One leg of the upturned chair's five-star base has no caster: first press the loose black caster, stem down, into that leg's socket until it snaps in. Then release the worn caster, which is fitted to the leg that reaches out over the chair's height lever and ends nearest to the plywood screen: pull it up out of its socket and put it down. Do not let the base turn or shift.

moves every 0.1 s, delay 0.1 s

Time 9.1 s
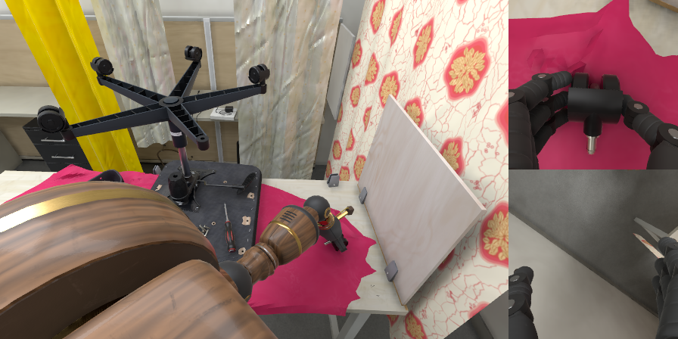C540 R628566227500600500433500574126t500425645i523574647m500574647r477574647e580480162 L568694388547587516530501404045t500533645i523470646m500470646r477470646e482632317

Lt500494499i500502500m500502500r500502500
Lt500481494i500508498m500508498r500509498
Lt500469488i500514496m500514496r500516496
Lt500466486i500517495m500517495r500518495
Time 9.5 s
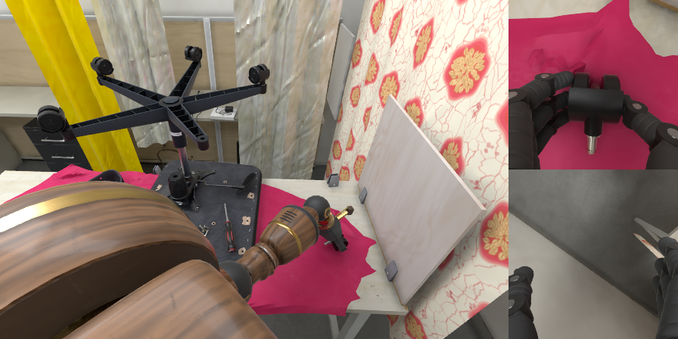C540 R628566227500600500433500574126t500425645i523574647m500574647r477574647e580480162 L568694388547587516530501404042t500531645i523472647m500472647r477471647e482632317

Li500519494m500518494r500519494
L500499500
L500496500
L500490500i500518495m500518495r500519495
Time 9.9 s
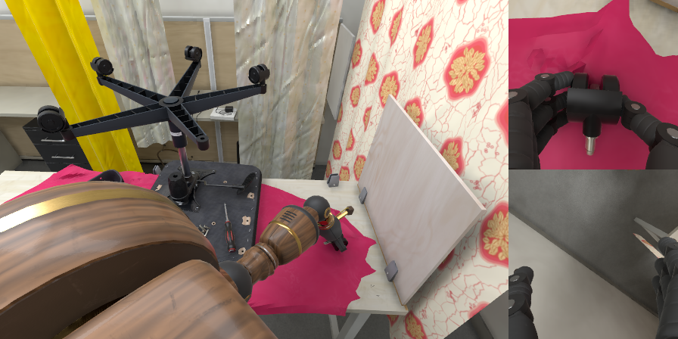C540 R628566227500600500433500574126t500425645i523574647m500574647r477574647e580480162 L568694388547587516530501404039t500530644i523472646m500472646r477472646e482632317

L498482500
L496474501501499500500
L491465502504496500500
L485458503507494500500
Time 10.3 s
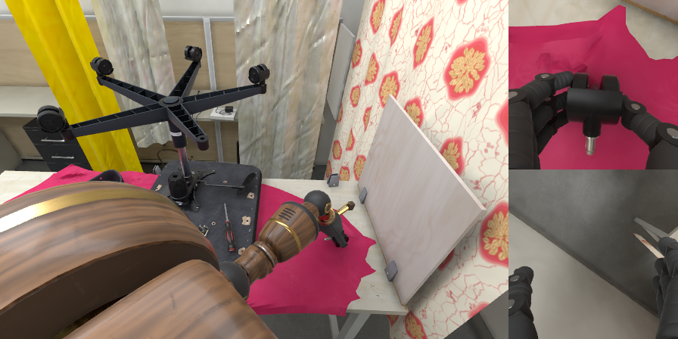C540 R628566227500600500433500574126t500425645i523574647m500574647r477574647e580480162 L567687388547587517530502405039t500530644i523472646m500472646r477472646e480633317

L476454505509491500500
L470451507512488500500
L467450507514486499500
L467449507514485498500
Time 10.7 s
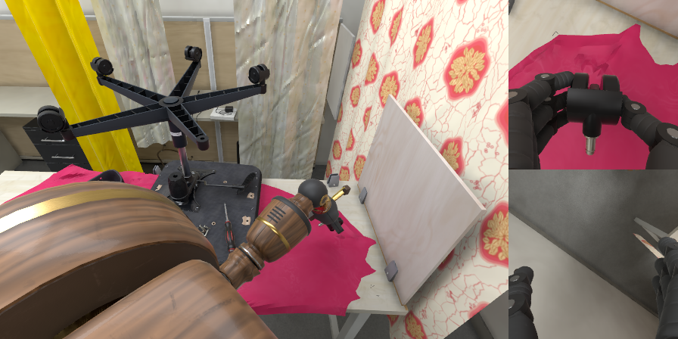C540 R628566227500600500433500574126t500425645i523574647m500574647r477574647e580480162 L558667391543583535543515411039t500530644i523472646m500472646r477472646e471637313

L466449507515484498500
L466449508515484497500
L466449508515484496500
L466449507516484496500
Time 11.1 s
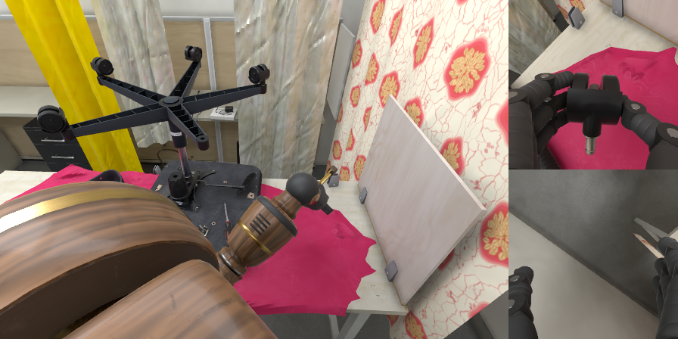C540 R629566227500600500433500574126t500425645i523574647m500574647r477574647e580480162 L543645395535571561563530428039t500530644i523472646m500472646r477472646e460639311

L465450506517484495500
L465450505517484495500
L464450504517484495500
L464450504517484494500
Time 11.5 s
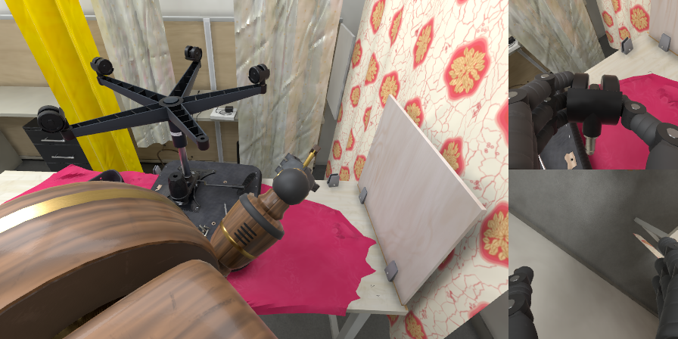C540 R629566227500600500433500574126t500425645i523574647m500574647r477574647e580480162 L527622398523551583579539453039t500530644i523472646m500472646r477472646e452638311

L463451503517484494500
L462451501518484494500
L461453498518483494500
L460454497518482494500
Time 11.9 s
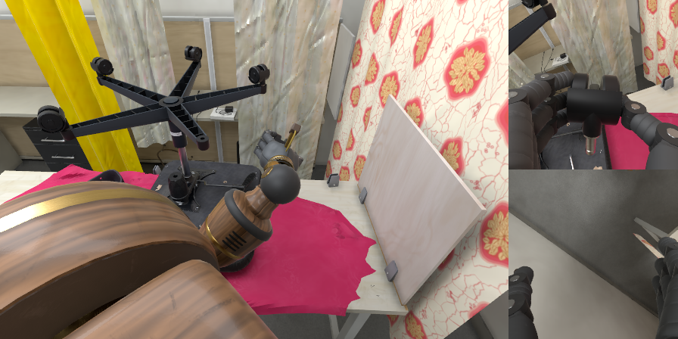C540 R628566227500600500433500574126t500425645i523574647m500574647r477574647e580480162 L511600399506527596591539483039t500530644i523472646m500472646r477472646e445636314

L459456495519482494500
L458458493519481494500
L457462491518480494500
L457466489518479494500
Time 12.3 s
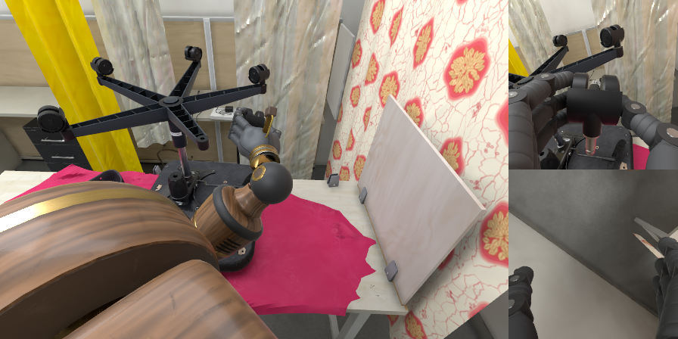C540 R628566227500600500433500574126t500425645i523574647m500574647r477574647e580480162 L493581396482501598594529517039t500530644i523472646m500472646r477472646e439633317

L458472486517478494500
L460478485516478494500
L465487485514480494500
L472496486511483495500
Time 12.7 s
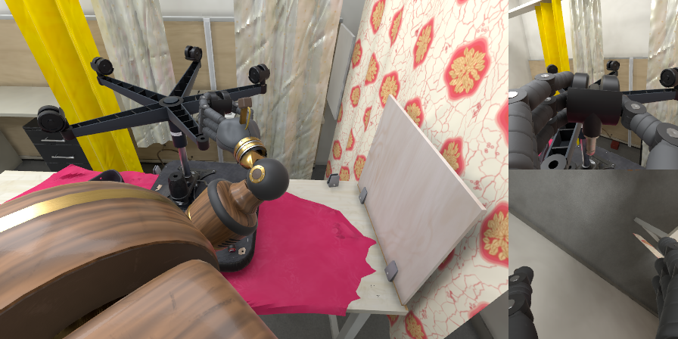C540 R629566227500600500433500574126t500425645i523574647m500574647r477574647e580480162 L474568390452481586586512550039t500530644i523472646m500472646r477472646e436630321

L481504490507487497500
L488509494504491498500
L494509497
L498507499
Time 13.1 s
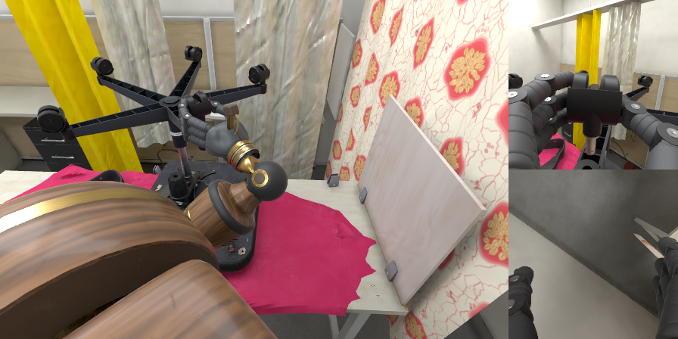C540 R629566227500600500433500574126t500425645i523574647m500574647r477574647e580480162 L464568385436475572575500566039t500530644i523472646m500472646r477472646e433630320

L500504500
hold
hold
hold
